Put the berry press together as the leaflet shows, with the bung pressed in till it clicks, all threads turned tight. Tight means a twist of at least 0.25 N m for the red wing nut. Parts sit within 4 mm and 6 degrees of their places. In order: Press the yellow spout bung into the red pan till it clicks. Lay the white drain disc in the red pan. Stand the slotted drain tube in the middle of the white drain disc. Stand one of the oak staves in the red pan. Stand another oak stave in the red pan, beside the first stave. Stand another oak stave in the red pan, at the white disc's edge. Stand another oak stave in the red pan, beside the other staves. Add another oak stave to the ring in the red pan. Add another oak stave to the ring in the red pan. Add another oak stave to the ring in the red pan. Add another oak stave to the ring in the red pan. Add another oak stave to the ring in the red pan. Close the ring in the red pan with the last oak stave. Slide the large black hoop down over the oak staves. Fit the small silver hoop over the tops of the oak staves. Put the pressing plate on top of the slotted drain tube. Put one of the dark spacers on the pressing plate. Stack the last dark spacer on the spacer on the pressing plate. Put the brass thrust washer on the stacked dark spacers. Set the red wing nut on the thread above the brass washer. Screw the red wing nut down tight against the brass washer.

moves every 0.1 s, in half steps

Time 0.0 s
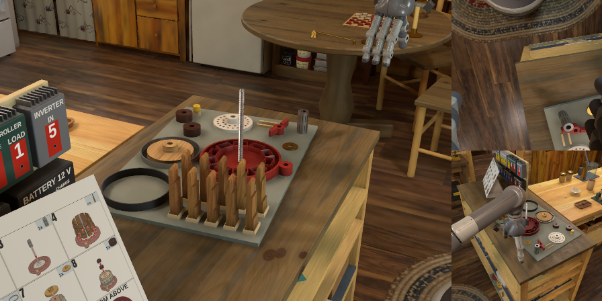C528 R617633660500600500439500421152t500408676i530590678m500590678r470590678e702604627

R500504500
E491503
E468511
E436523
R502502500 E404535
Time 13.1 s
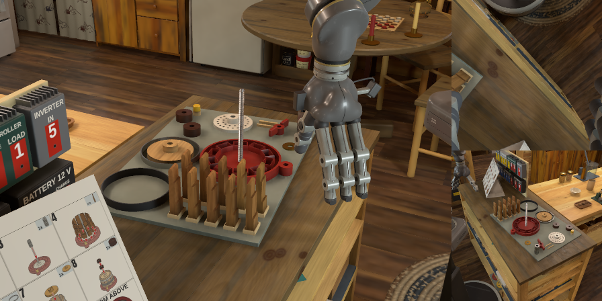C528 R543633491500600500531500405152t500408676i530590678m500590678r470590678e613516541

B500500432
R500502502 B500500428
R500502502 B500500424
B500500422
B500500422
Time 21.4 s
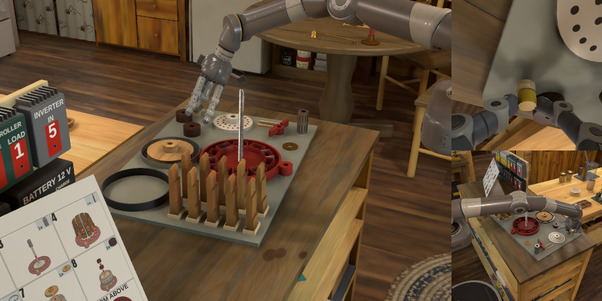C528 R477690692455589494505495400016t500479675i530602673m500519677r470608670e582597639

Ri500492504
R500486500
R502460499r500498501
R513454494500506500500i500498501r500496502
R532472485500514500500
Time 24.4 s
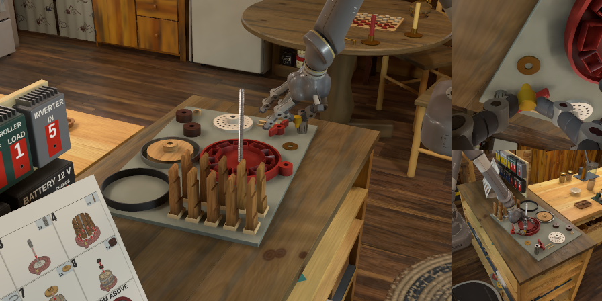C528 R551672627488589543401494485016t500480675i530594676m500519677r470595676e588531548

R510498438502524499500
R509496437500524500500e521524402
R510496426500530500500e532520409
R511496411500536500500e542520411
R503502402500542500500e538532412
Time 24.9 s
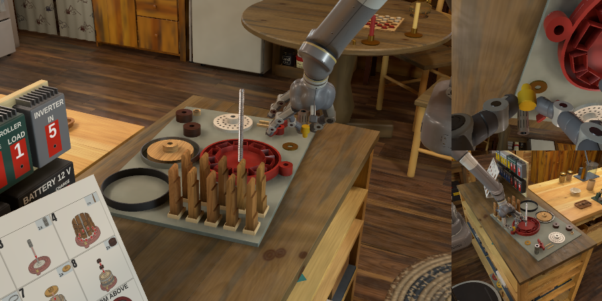C528 R554670605501589545401493514016t500480675i530594676m500519677r470595676e594538521

R489512399500546497500
R461528428500536497500
R435546477499520498500
R435556511
R455552518
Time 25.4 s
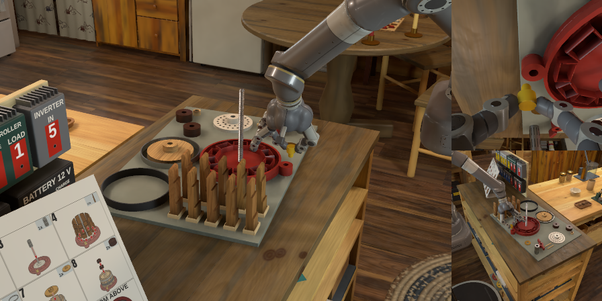C528 R542679595512589544407495537016t500480675i530594676m500519677r470595676e588554509

R478536508
R494518502
hold
hold
hold
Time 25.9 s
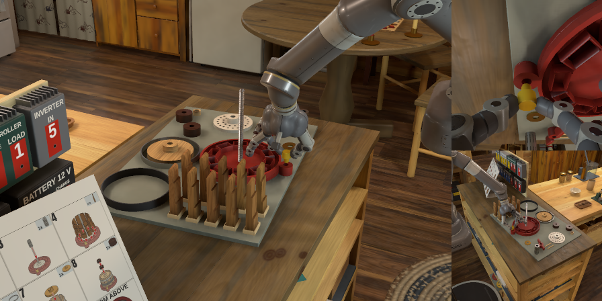C528 R540682596512589543407495536016t500480675i530594676m500519677r470595676e584557511

R497506497503500500500
R496510495506500500500
R499512498
R501510502
R502508506
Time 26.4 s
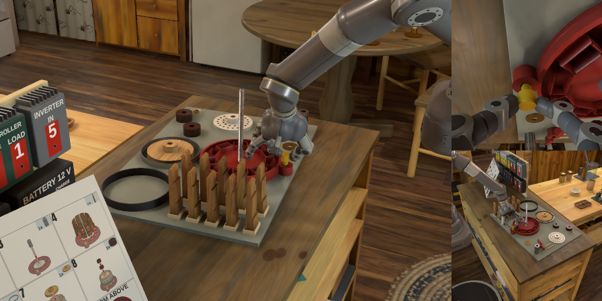C528 R540684595511588546407494536016t500480675i530594676m500519677r470595676e584560509

R502506506
R501506502
R499508498
R499508498
R499506498
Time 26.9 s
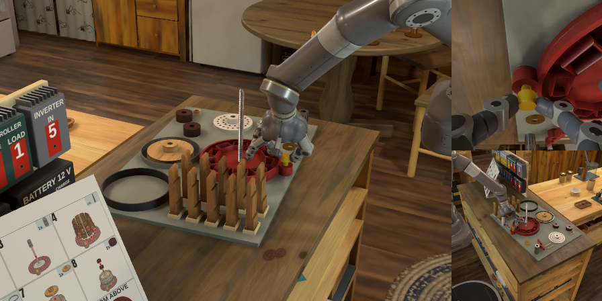C528 R540685596511588546407494536016t500480675i530594676m500519677r470595676e583561509

R500506500
R500506500
hold
hold
R500514500502498499500
R502522499
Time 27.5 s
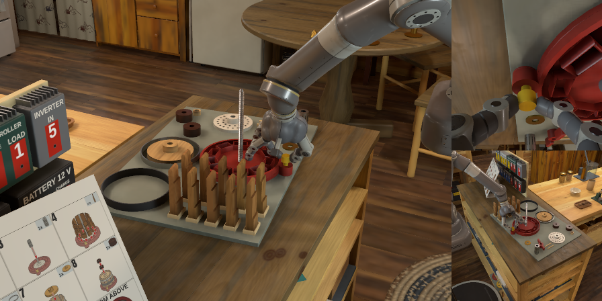C528 R540686596512588546407494535016t500480675i530594676m500519677r470595676e583561509

R502526499
R501526502m500453472
R500532503t500531484m500453471
R501536504t500532484m500451470
hold
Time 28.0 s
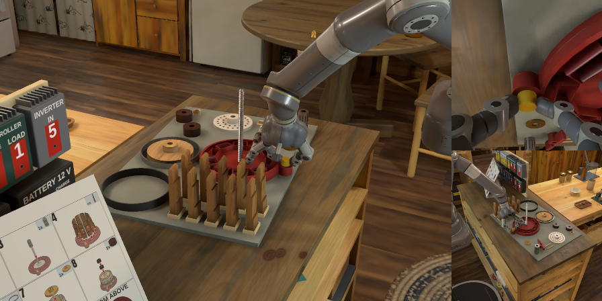C528 R540688596511588547407493535016t500480674i530594676m500519676r470595676e581563509

Rt500534482m500449468
R500522500
R500514497
R500506497
R500500497
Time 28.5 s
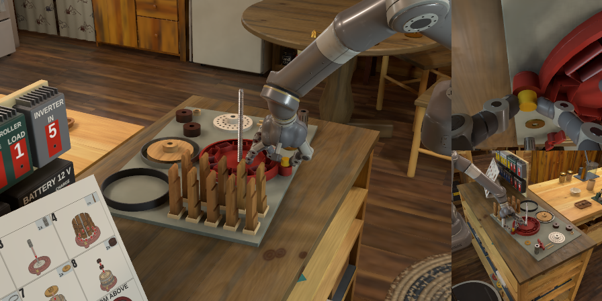C528 R540688596511588547407493535016t500480674i530594676m500519677r470595676e582563509

R500500497
R500500497
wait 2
Rt500518492m500471487
Rt500501500m500499500
Rt500499500m500501500
Rt500497500m500502500
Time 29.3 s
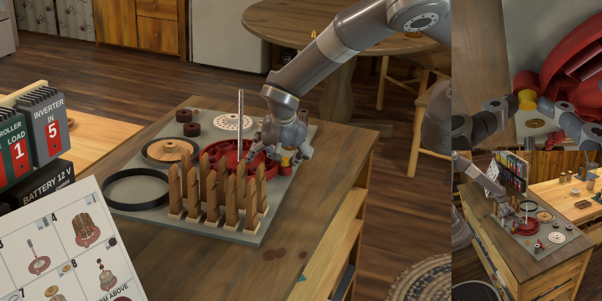C528 R540688596511588547407494535020t500479675i530594676m500522678r470595676e582562509

Rt500497499m500502499
Rt500494500i500509496m500505500r500509496
Rt500493501i500519490m500506500r500517491
Ri500520489r500517491
Rt500496501i500516489m500502500r500516489
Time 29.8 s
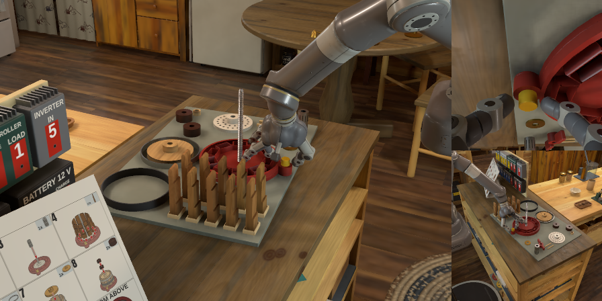C528 R540688595512588546407494535033t500472675i530610668m500528678r470609669e582562509

Ri500512491r500514489
R503488500i500509492r500511491
R504460499i500507494r500508494e526474491
R515434503500498500500t500490500m500509500
R532414509500494500500i500505496
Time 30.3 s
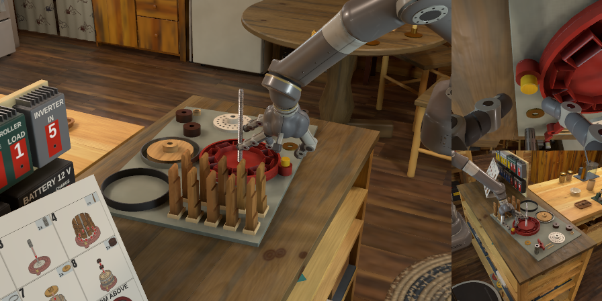C528 R542679595511588546406494534037t500469676i530621661m500530678r470625657e587557508

R542418533502486499500
R543440568504474499500
R537470595504466499500i500501499
R530496606503462497500
R521510601504464499500
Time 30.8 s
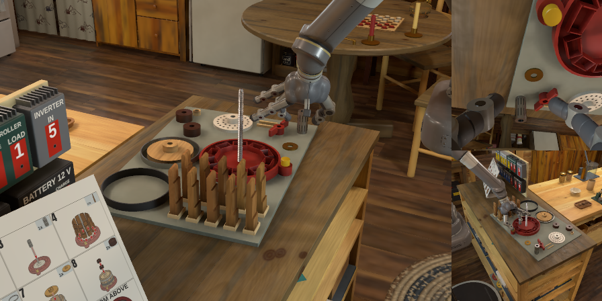C528 R551665612501587549401493513053t500461676i530625657m500537678r470625657e593537523

R508510586504468502500
R502510572503472500500
R499510569503474500500
R492512565501474502500
R486510560501474502500
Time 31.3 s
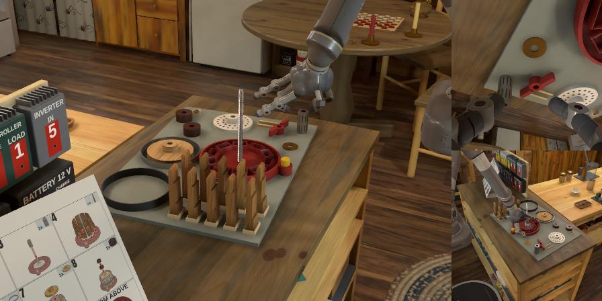C528 R552668635485586549402494481054t500460676i530625657m500537678r470624657e589530550

R483508557503474503500
R479508555503474503500
R469510553501474502500
R461510552501474502500
R457510551501474502500
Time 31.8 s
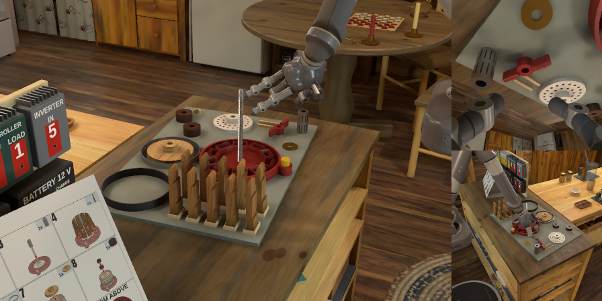C528 R545670649474585546409494460054t500460676i530625657m500537678r470624657e589528574

R447512549501472502500
R433512547500468503500
R421512547500468503500
R417510545501468504500
R415512542501468504500
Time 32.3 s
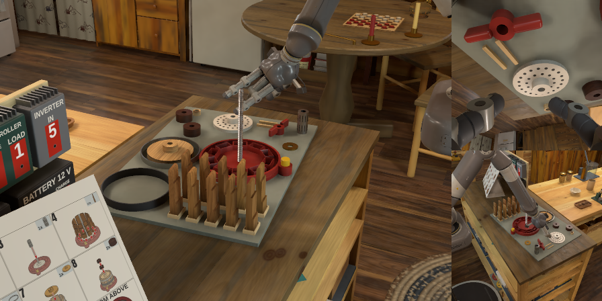C528 R527672662461584538424494435054t500460676i530625657m500537678r470624657e590533599

R415514542500468503500
R415518542500468503500
R441528530500478503500
R474542512500490503500
R493536498
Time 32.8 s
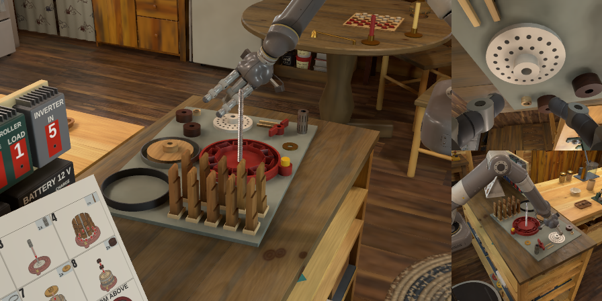C528 R507678673451583527443493418054t500460676i530625657m500537678r470624657e593546621

hold
hold
hold
R500528500
R498552501
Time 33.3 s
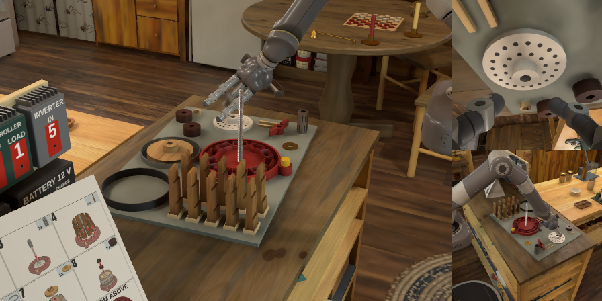C528 R507683672451583527443493418054t500460676i530625657m500537678r470624657e591548622

R497550500
R499534498
R503522497
R500514500t500504500m500497500
R500510500t500511500m500489500
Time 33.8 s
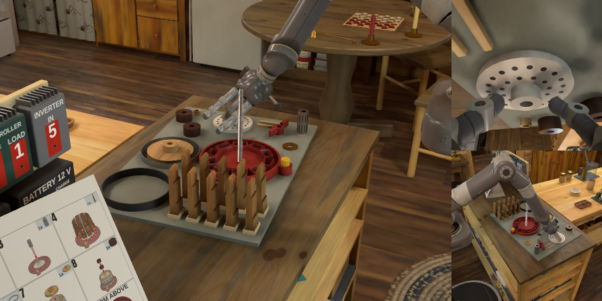C528 R506691672450583527443493418053t500461675i530625657m500537678r470624657e586553622

R502510499t500511500
Rt500511500m500489500
Rt500501500i500499501m500498500
Rt500502499i500496503m500495498r500498502
Rt500504498i500493506m500490496r500493506
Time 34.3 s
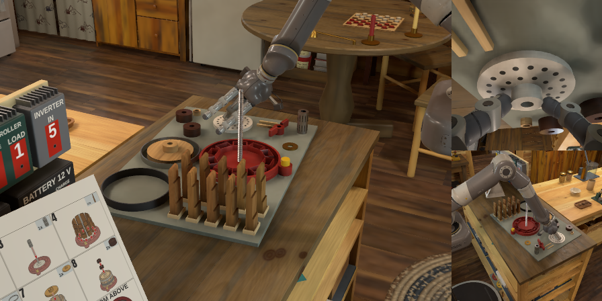C528 R506691672450582527443493418035t500470675i530624658m500528678r470624657e585553621

R500504497t500505498i500493506m500489496r500492507
R500478497t500508498i500492506m500488497r500491507
R500444497i500492506r500492506
R502412490500502500500i500492506m500490498r500492506
R504394478500502500500t500506499i500492505m500491498r500492505
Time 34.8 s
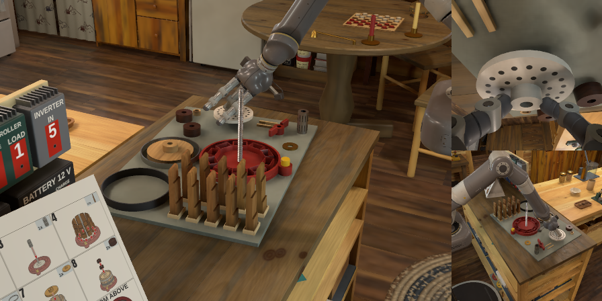C528 R507680671451583528443493418032t500471675i530612667m500526677r470612667e591546619

R502392459500502500500t500507498i500492505m500489497r500493504
R503396445500502500500i500492505r500497502
R502404429500502500500t500508498i500492504r500495503
R505412420499504498500r500494503
R505420411499504498500i500496502r500497502
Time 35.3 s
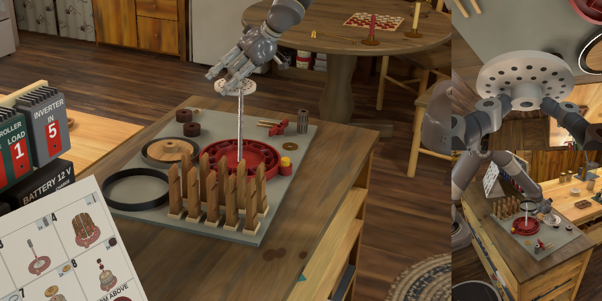C528 R508652655451582529441493420032t500471675i530600674m500526677r470603673e604527603

R505424408500504500500i500495502r500498501
R506430403500504500500r500497501
R506438397499506498500r500499500
R507450391499506498500r500498501
R506460387500504500500r500497501
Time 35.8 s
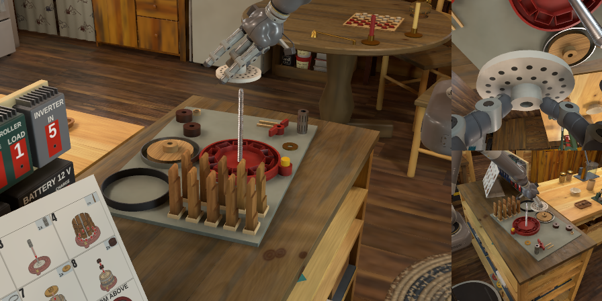C528 R510633629453582531437493423032t500471675i530595676m500526677r470600674e615515581

R507468388502504499500
R506478397502506499500
R504506431r500497501
R502530469
R501528492
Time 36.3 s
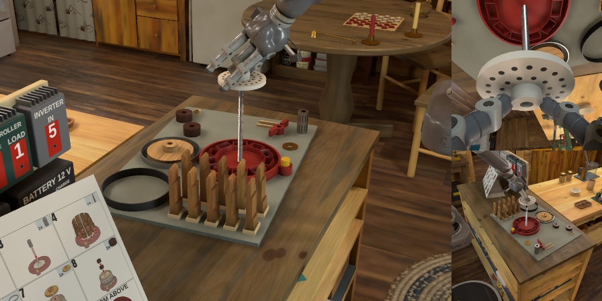C528 R511631607454582533434494425032t500471675i530595676m500526677r470595676e619513571

R500512497
hold
hold
hold
hold
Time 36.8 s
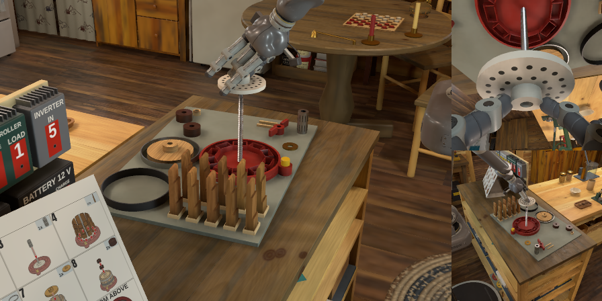C528 R511632606454582533435494425032t500471675i530595676m500526677r470594676e618513571

R500502500
hold
hold
R500504500
hold
hold
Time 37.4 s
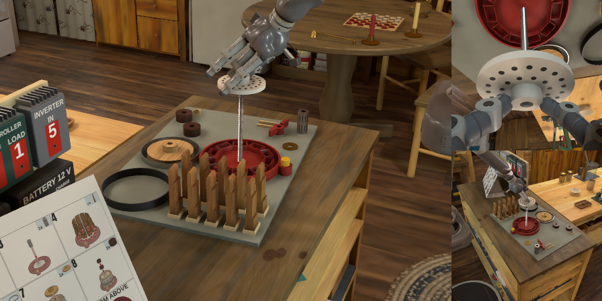C528 R511632606454582533435494425032t500471675i530595676m500526677r470594676e618513571

R499512498497500500500
R499522498
R499530498
R500536497
R502552499
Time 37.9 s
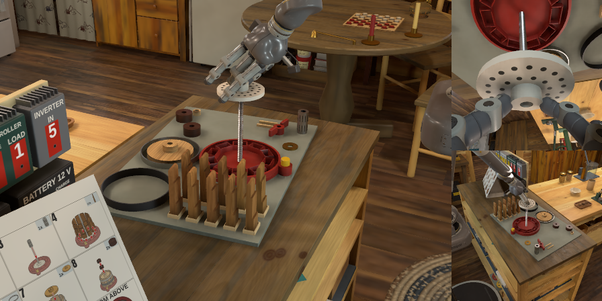C528 R510638606454583532434493425032t500471675i530595676m500526677r470594676e613515571

R500566500
R500566500
R502558499
R502554499
R500548500
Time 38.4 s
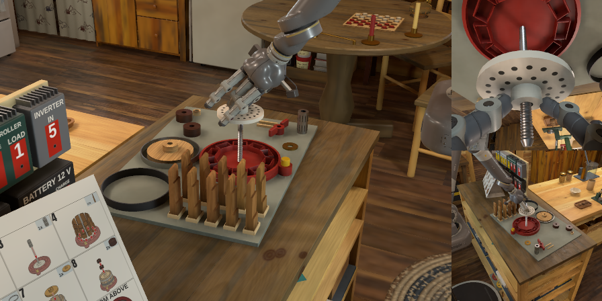C528 R510654606454583532435493425032t500471675i530595676m500526677r470594676e600521563

R502538499
R504530499500502500500
R503530500
R501530502e493504538
R501528502e493504535
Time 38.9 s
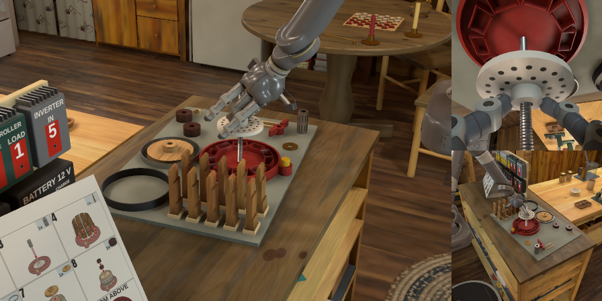C528 R510663606455583532434493425032t500471675i530595676m500526677r470594676e594525563

R503528500e491506526
R503534500e487510527
R501558502e468524543
R501580502e454536550
R500582500e453542546
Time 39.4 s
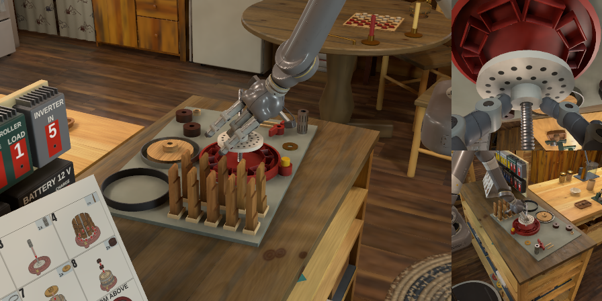C528 R511676606455583533434493425032t500471675i530595676m500526677r470594676e585531574

R500568500e462538535
R502548499e476528524
R503532500e486516515
R502516499e495504507
R500506500e503498500
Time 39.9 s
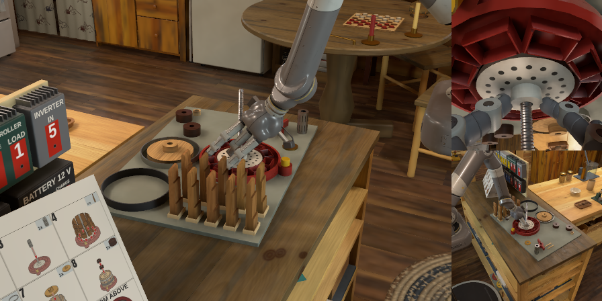C528 R511687606454583532434493425032t500471675i530595676m500526677r470594676e577539580

R501506502500498500500e503498495
Re505496493
R502504499
Rt500506499m500492498
Rt500502500m500498500
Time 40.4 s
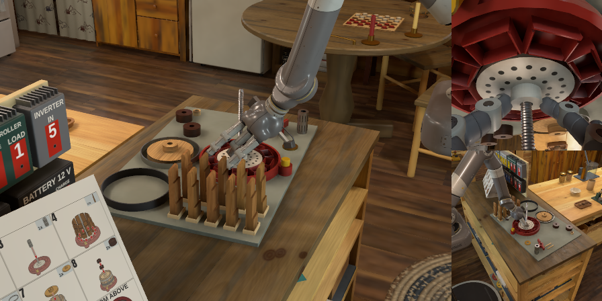C528 R511688606454583531434492425032t500470675i530595676m500526678r470594676e578539581

Rt500499500i500501500m500501500
Rt500498500i500501500m500502500
Rt500496500i500501500m500503500
Rt500495500i500502499m500505500r500502499
Rt500494500i500513493m500507500r500515492
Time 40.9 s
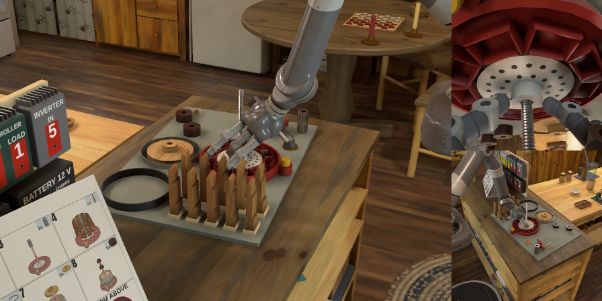C528 R511688606454583531435492425041t500466676i530596676m500531678r470595676e578539580

Rt500495500i500516491m500506500r500517491
Ri500528481m500504500r500517490
Rt500498500i500519486r500515489
R503496500m500501500r500513490
R515478493t500499500r500510492
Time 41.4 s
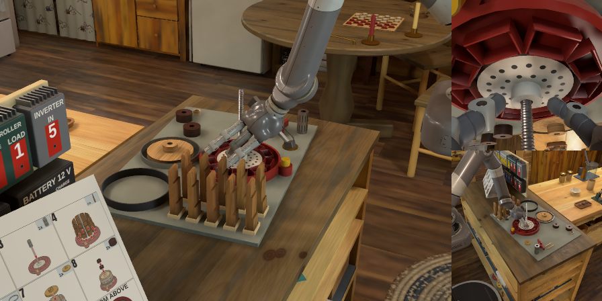C528 R511687606454583532435493425050t500462676i530624658m500536678r470620660e578539580

R524452485t500501500m500499500r500507495
R524422485t500503500i500499501m500494499r500501499
R519410489t500502500i500501499m500498500r500501499
R509426495t500503499i500499501m500495499r500499501
R502446499t500501500i500501499m500501500r500502499
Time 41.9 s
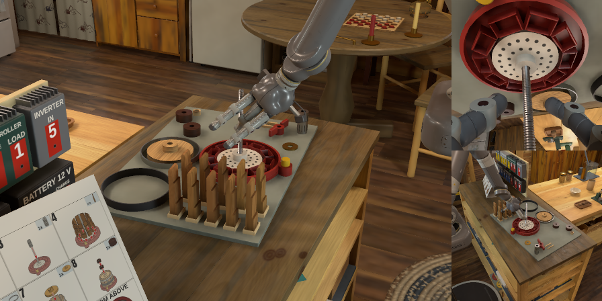C528 R516666603454583532435492425044t500464675i530624658m500532677r470624657e594525571

R498454501502502499500
R501454502m500502501
R500456500
R500460500500500500500
R501462502
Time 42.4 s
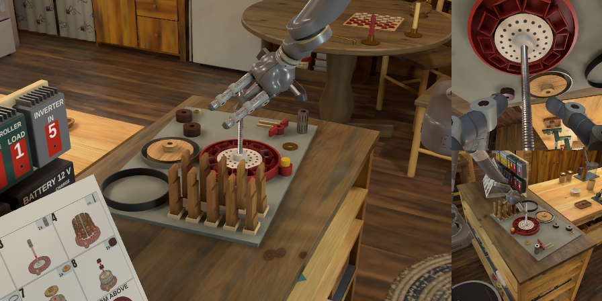C528 R515653602454583532435493425046t500464676i530625657m500534678r470623658e604519563

R503462503
R504462502
R505452503
R510432512500496500500
R515422521500494500500
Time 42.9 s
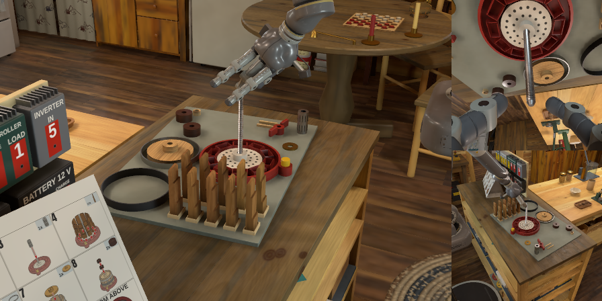C528 R517637604453583531436493424046t500465676i530625657m500534678r470623658e618514569

R525438532500492500500
R530462538502488499500
R532474544502486499500
R532484544500488500500
R528498539500490500500
